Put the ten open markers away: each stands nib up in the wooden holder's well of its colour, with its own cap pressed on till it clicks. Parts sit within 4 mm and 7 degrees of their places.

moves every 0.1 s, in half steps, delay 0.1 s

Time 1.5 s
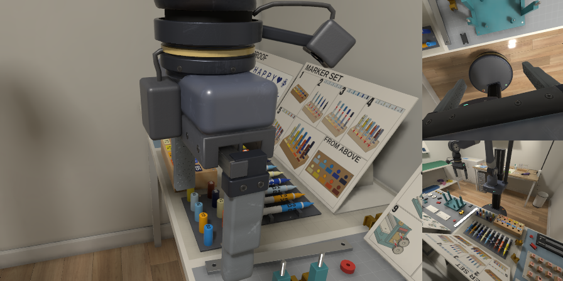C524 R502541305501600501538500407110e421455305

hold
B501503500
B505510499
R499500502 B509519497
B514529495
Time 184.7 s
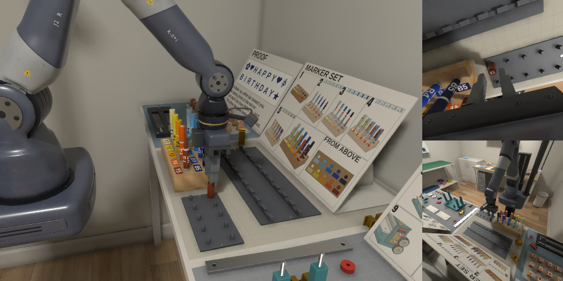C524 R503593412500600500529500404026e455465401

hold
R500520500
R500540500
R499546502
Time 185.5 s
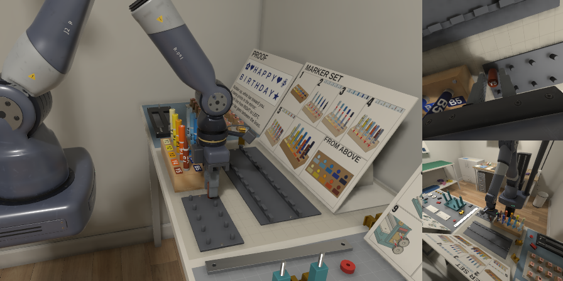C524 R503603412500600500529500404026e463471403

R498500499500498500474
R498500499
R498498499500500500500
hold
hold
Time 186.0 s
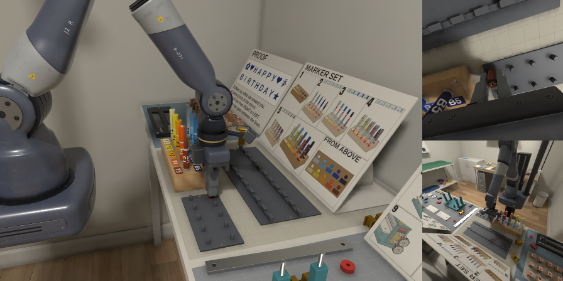C524 R503603412500600500530500404017e463471403

R500500500
hold
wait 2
R498476499
R498452496
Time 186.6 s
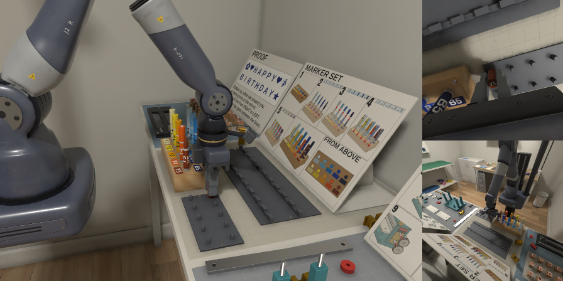C524 R503602412500600500530500404016e463471403

R497434488
R495424483497502500500
R481420498
R468416518497500498500
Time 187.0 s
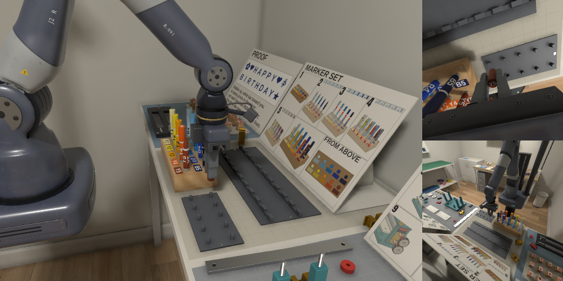C524 R502587410500600499529499404016e452464400

R461412530
R460410534498500499500
R460428540
R463458542502500501500
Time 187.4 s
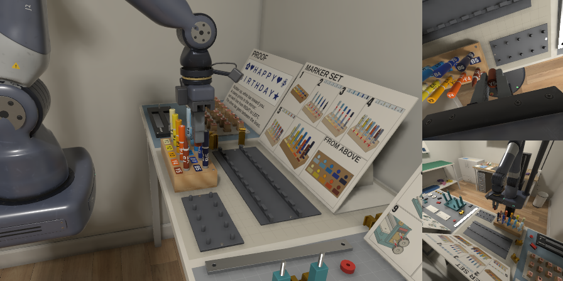C524 R494568417502600497529497404016e433456399

R468486546505500504500
R473504543505500504500
R483508525
R495504506
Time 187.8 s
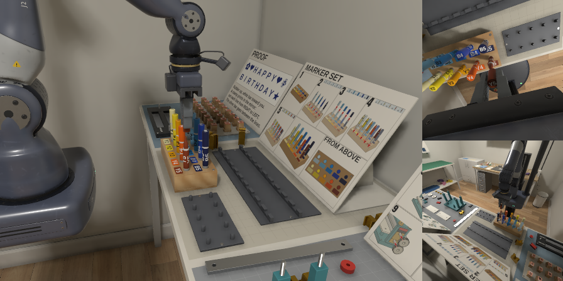C524 R487566426500600499529499404016e427454399

hold
hold
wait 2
R498514499
R497528498
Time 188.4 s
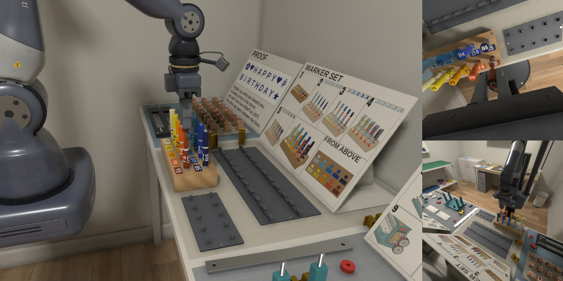C524 R487566426500600500529499404016e427454400

R497534498
R498532499
R500532500
R501528498
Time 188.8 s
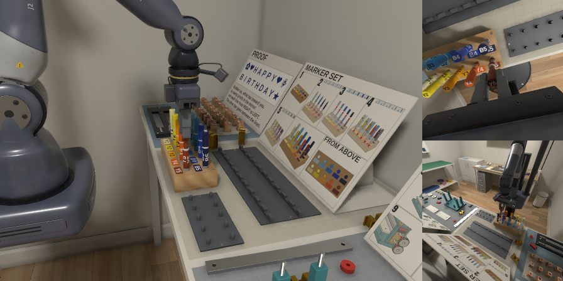C524 R487573426500600499529499404016e431456401

R500524497
R498520499
hold
R498514499
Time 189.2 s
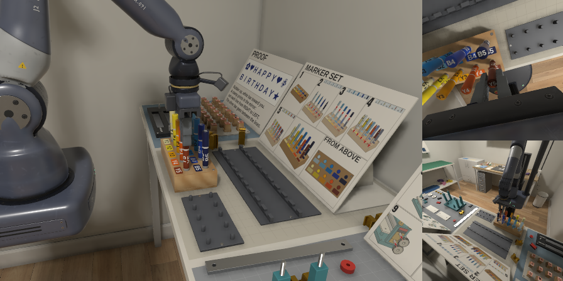C524 R487577426501600500529500404016e434457403

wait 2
R498508499
R498502499502500501510
R498500499
hold
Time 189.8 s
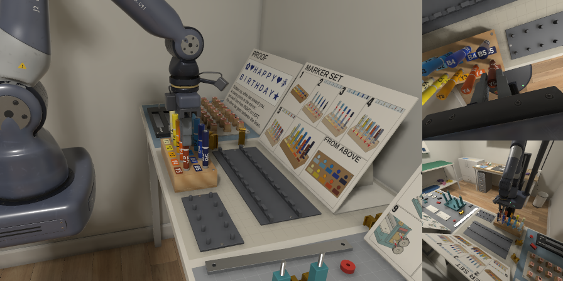C524 R487577426500600500529500404017e434457403

R498498499
R498494499
R498476499
R500454497500500500534
